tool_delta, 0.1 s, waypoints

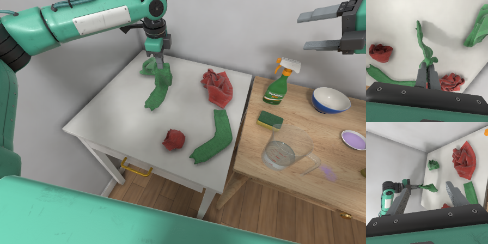R 309 202 438, -61 42 67, 62 78 7, 80. L -83 373 559, 1 99 11, 15 -11 98, 4. Base. Head 12 52. Camera 1373, 0 79 61, 100 0 0

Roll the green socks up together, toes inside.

R499500500500500501500 L475484443492500508499 B500500500 E500497
